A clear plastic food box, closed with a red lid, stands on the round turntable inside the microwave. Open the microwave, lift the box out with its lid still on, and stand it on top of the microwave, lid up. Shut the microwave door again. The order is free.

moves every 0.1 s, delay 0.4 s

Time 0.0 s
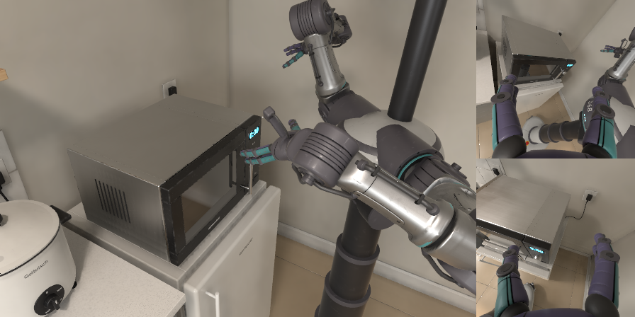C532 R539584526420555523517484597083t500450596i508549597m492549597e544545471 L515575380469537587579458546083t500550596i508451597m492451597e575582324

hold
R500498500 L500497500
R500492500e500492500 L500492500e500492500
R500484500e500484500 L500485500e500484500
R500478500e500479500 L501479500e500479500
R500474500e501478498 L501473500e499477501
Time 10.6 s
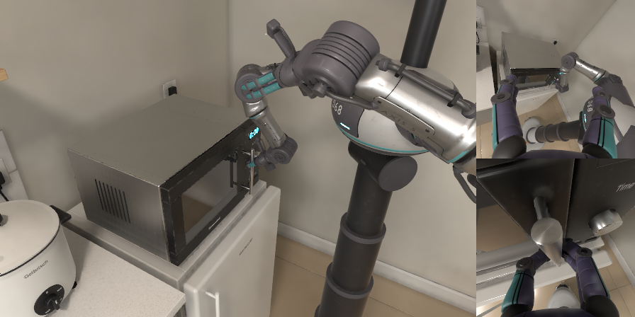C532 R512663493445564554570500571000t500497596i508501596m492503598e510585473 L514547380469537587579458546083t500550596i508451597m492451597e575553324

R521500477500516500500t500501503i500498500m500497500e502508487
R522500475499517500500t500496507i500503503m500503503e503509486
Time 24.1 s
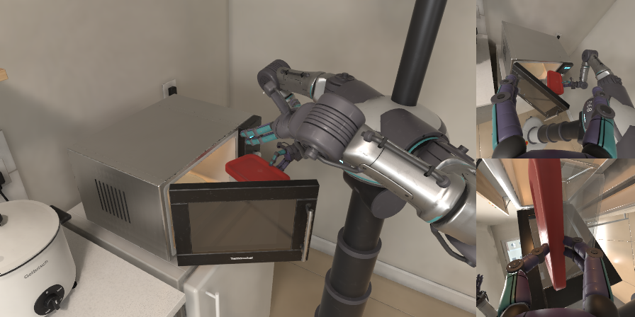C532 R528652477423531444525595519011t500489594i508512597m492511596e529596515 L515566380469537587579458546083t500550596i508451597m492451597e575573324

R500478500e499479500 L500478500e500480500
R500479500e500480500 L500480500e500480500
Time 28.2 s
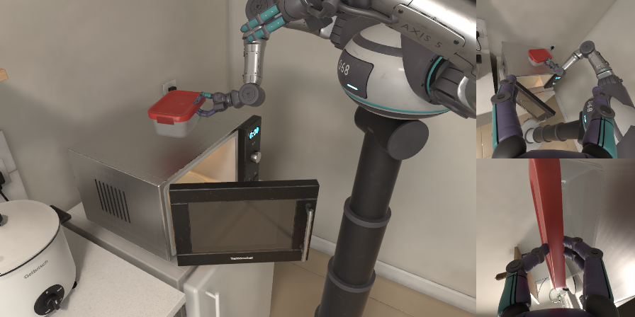C532 R472610490408531524530595491011t500489594i508511596m492511596e519547503 L515526380469537587579458546083t500550596i508451597m492451597e575532324

R501503500t500499500i500500501m500500501
Ri500501500m500501500
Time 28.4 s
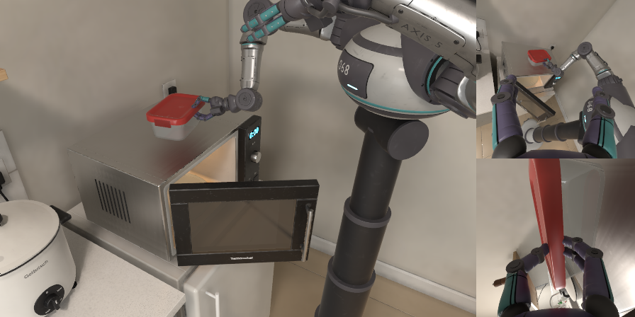C532 R470614491410531530530595489011t500489594i508511596m492511596e517550501 L515526380469537587579459546083t500550596i508451597m492451597e575532324

Ri500501500
Rt500500499i500501499m500501499
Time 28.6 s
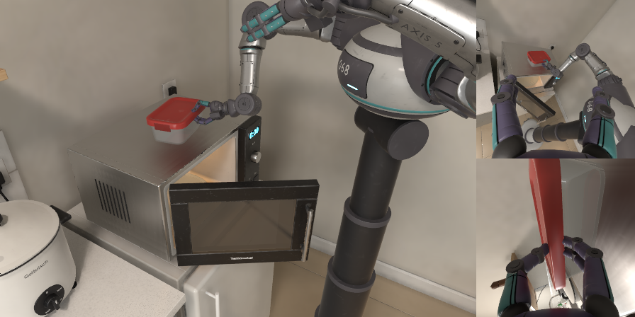C532 R470617491410531530530595489011t500489595i508511596m492511596e516552499 L515526380469537587579459546083t500550596i508451597m492451597e575532324

Rt500498499i500502499m500502499
Rt500493500i500508499m500508499
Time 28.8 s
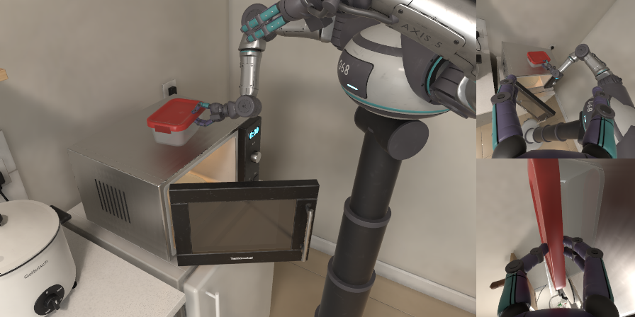C532 R470618491410531530530595489014t500487595i508512597m492512597e516553499 L515526380469537587579459546083t500550596i508451597m492451597e575532324

Rt500491501i500509500m500508500
Ri500507500
Rt500496501
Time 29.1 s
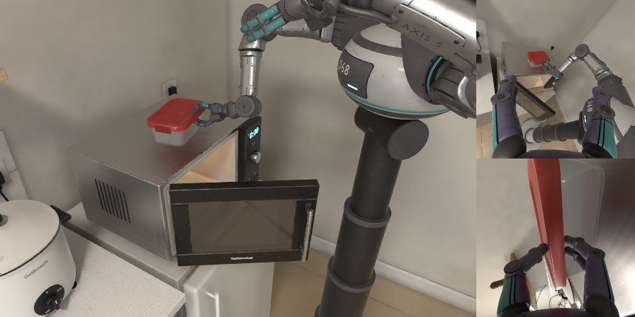C532 R470618491410531530529595489017t500486595i508514597m492514597e516553499 L515526380469537587579458546083t500550596i508451597m492451597e575532324

hold
hold
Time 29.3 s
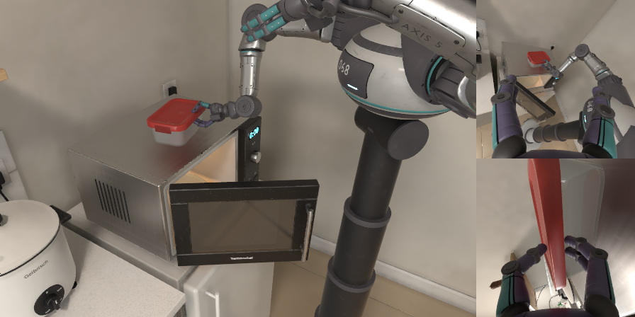C532 R470618491410531530529595489020t500484594i508515596m492516596e516553499 L515526380469537587579459546083t500550596i508451597m492451597e575532324

hold
R509498497
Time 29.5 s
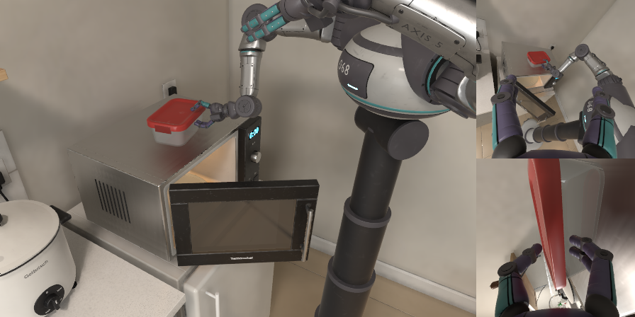C532 R470618491410531530529595489033t500478596i508522596m492521596e516553499 L515526380469537587579459546083t500550596i508451597m492451597e575532324

R518497492501500499500
R523497482501501497500
R524498470500501494500e492498487
R522499459501501490500
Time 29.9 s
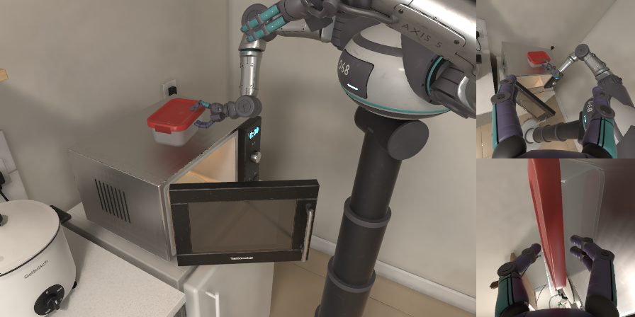C532 R470618491410531530529595489034t500477596i508522596m492522596e516553499 L515526380469537587579459546083t500550596i508451597m492451597e575532324

R519500451501501487500t500501500i500499500m500499500
R518501447501501486500t500505500i500496500m500496500
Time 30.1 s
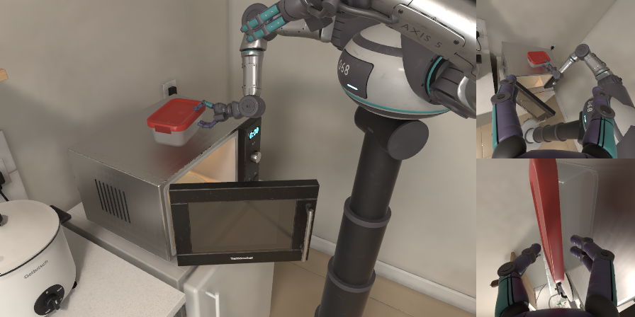C532 R474617489410532530530595490034t500477596i508522596m492522596e517553499 L515526380469537587579459546083t500550596i508451597m492451597e575532324

R517501446501501487500
R516501446501501487500t500505500i500496500m500496500 L501500500
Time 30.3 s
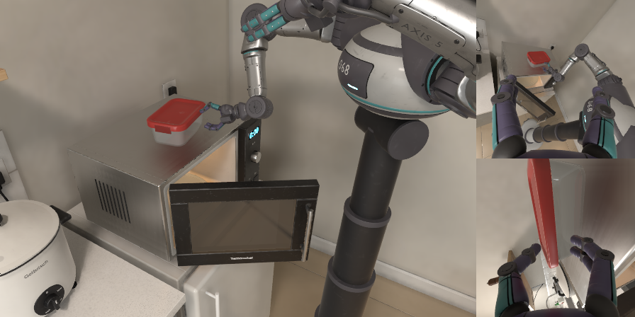C532 R479617484412535531534594490034t500477596i508522596m492522596e515553497 L515526380469537587579459546083t500550596i508451597m492451597e575532324

R515502446501501487500t500504500i500496500m500496500
R515505447501501487500t500504499
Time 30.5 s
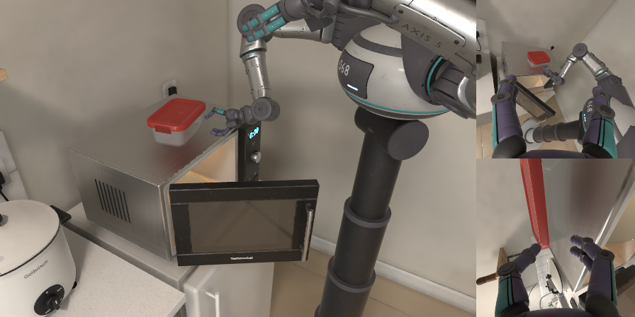C532 R484617473416543532543590491034t500477596i508522596m492522596e512553491 L515526380469537587579458546083t500550596i508451597m492451597e575532324

R517508448500501487500t500514495i500490497m500490497
R519511449501502487500t500501500i500499500m500499500
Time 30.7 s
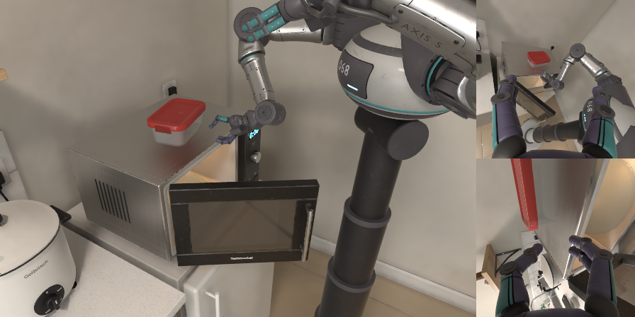C532 R488617462421551533551585491028t500480596i508520596m492519596e510554483 L515526380469537587579459546083t500550596i508451597m492451597e575532324

R521515451502502488500t500505499i500495499m500496499
R524522457502502488500t500493503i500503502m500503502
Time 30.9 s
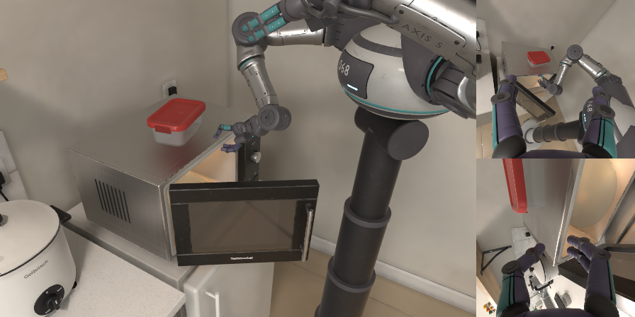C532 R491618450426558534559580492024t500483596i508518596m492518596e509556474 L515526380469537587579459546083t500550596i508451597m492451597e575532324

R526529464502503487500
R525534477503503488500
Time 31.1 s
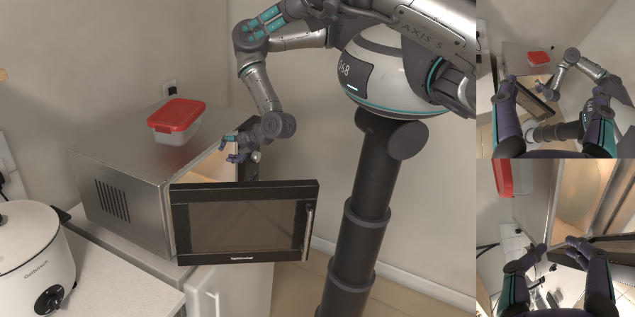C532 R495620439433565535567574492017t500487595i508515596m492515596e509559465 L515526380469537587579458546083t500550596i508451597m492451597e575532324

R522535490504502490500t500498500
R516528505503502494500m500501500
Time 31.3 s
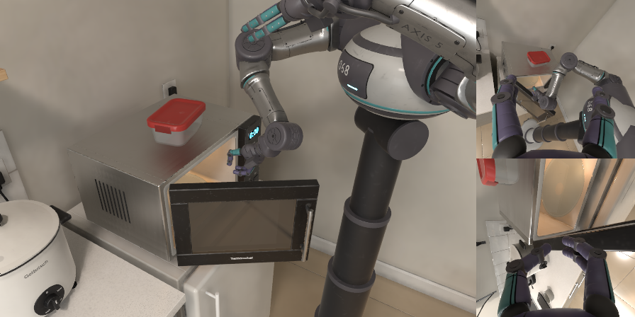C532 R500623428439570538573568492013t500489594i508513596m492513596e511563456 L515526380469537587579459546083t500550596i508451597m492451597e575532324

R510518516502501497500
R504509527503500499500
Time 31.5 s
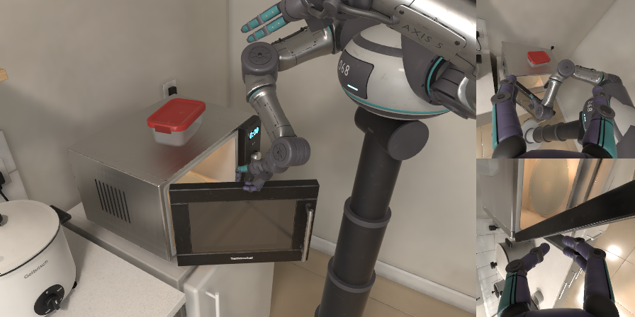C532 R506629420447575541579560491017t500486596i508514597m492514596e515568448 L515526380469537587579458546083t500550596i508451597m492451597e575532324

R500503534505499500500
R495500541507498502500
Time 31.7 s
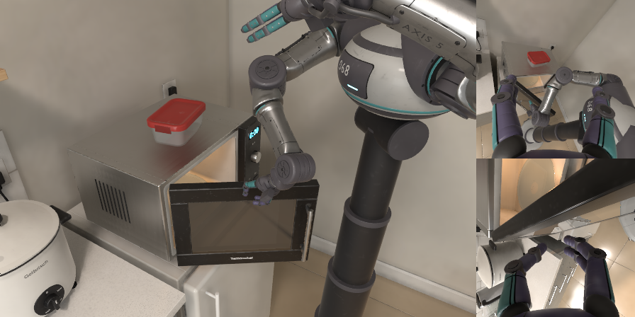C532 R511637418454577544583554492020t500484596i508515597m492515597e519574444 L515526380469537587579459546083t500550596i508451597m492451597e575532324

R492500544508497503500
R489500545508495502500
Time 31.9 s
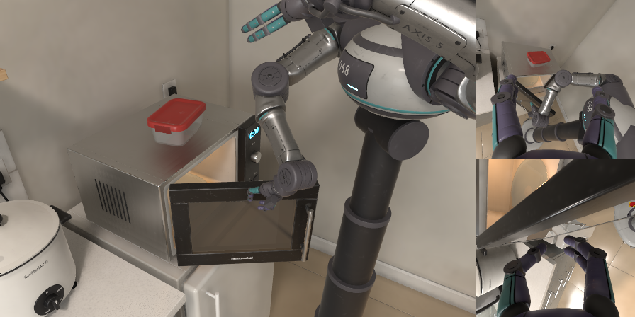C532 R513641421456577546585553492020t500484596i508515597m492515597e520576445 L515526380469537587579459546083t500550596i508451597m492451597e575532324

R485500543508493501500
R481500541507490501500
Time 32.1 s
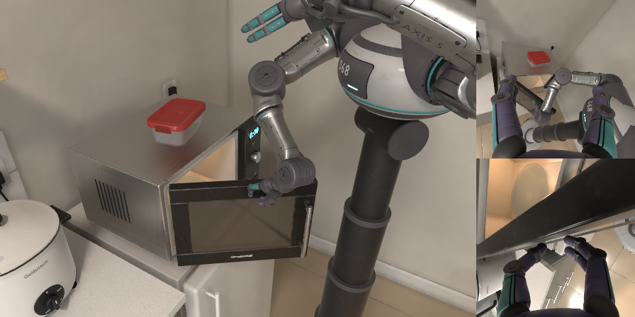C532 R513642428456576548585553494020t500484596i508515597m492515597e518576449 L515526380469537587579458546083t500550596i508451597m492451597e575532324

R478500539507488501500
R476500536506487500500
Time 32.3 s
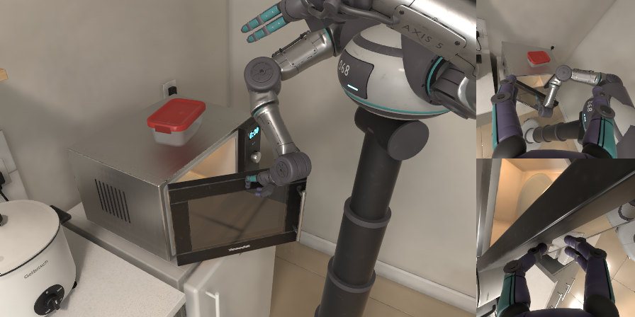C532 R511642437453572551584555499020t500484596i508515597m492515597e516575455 L515526380469537587579459546083t500550596i508451597m492451597e575532324

R475499532505487500500
R478499525504489500500
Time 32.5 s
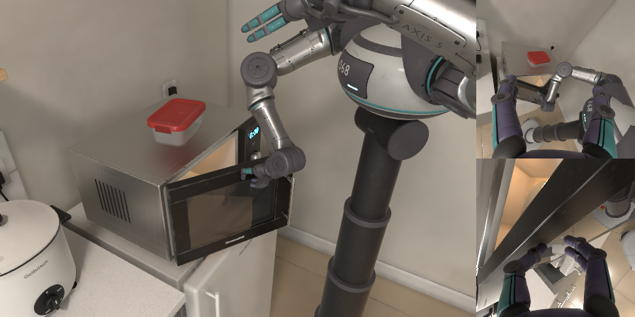C532 R508642447450568553583555507020t500484596i508515597m492515597e514574460 L515526380469537587579459546083t500550596i508451597m492451597e575532324

R482500517503491500500
R487500512502493500500
